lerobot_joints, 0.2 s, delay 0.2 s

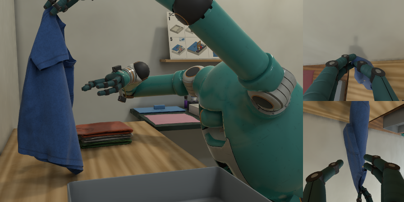R joints 85 68 -37 140 30 -61 -26, 539 -48 245, 81 56 -19, -57 82 1, 48, tips 0 -33 145, 12 32 147, -12 32 147. L joints 156 42 -77 65 -112 97 -50, 657 73 471, 79 21 -58, 1 -94 -34, 0, tips 0 6 146, 12 -1 147, -12 -4 148. Torso joints 351. Base. Camera 686 1007 357, -30 -94 -14, -95 30 0
{"right_j1.pos": 85.1, "right_j2.pos": 67.7, "right_j3.pos": -37.0, "right_j4.pos": 139.8, "right_j5.pos": 29.6, "right_j6.pos": -61.1, "right_j7.pos": -26.2, "right_grip.pos": 38, "right_thumb_x.pos": 0.0, "right_thumb_y.pos": -33.2, "right_thumb_z.pos": 145.5, "right_index_x.pos": 11.5, "right_index_y.pos": 32.3, "right_index_z.pos": 146.6, "right_middle_x.pos": -11.5, "right_middle_y.pos": 32.3, "right_middle_z.pos": 146.8, "left_j1.pos": 156.1, "left_j2.pos": 42.0, "left_j3.pos": -77.4, "left_j4.pos": 65.2, "left_j5.pos": -111.8, "left_j6.pos": 97.0, "left_j7.pos": -49.9, "left_grip.pos": 0, "left_thumb_x.pos": 0.0, "left_thumb_y.pos": 6.0, "left_thumb_z.pos": 146.1, "left_index_x.pos": 11.5, "left_index_y.pos": -1.2, "left_index_z.pos": 147.0, "left_middle_x.pos": -11.5, "left_middle_y.pos": -4.3, "left_middle_z.pos": 147.9, "t1.pos": 350.9, "forward.pos": 0.0, "left.pos": 0.0, "turn_left.pos": 0.0}

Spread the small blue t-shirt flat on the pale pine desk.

{"right_j1.pos": 89.9, "right_j2.pos": 60.7, "right_j3.pos": -40.5, "right_j4.pos": 136.8, "right_j5.pos": 26.1, "right_j6.pos": -69.7, "right_j7.pos": -25.2, "right_grip.pos": 38, "right_thumb_x.pos": 0.0, "right_thumb_y.pos": -33.0, "right_thumb_z.pos": 145.5, "right_index_x.pos": 11.5, "right_index_y.pos": 32.9, "right_index_z.pos": 146.7, "right_middle_x.pos": -11.5, "right_middle_y.pos": 32.0, "right_middle_z.pos": 146.7, "left_j1.pos": 156.7, "left_j2.pos": 37.1, "left_j3.pos": -80.3, "left_j4.pos": 56.4, "left_j5.pos": -114.2, "left_j6.pos": 99.3, "left_j7.pos": -48.2, "left_grip.pos": 0, "left_thumb_x.pos": 0.0, "left_thumb_y.pos": -28.1, "left_thumb_z.pos": 122.4, "left_index_x.pos": 11.5, "left_index_y.pos": 25.3, "left_index_z.pos": 130.3, "left_middle_x.pos": -11.5, "left_middle_y.pos": 25.3, "left_middle_z.pos": 130.6, "t1.pos": 350.9, "forward.pos": 0.0, "left.pos": 0.0, "turn_left.pos": 0.0}
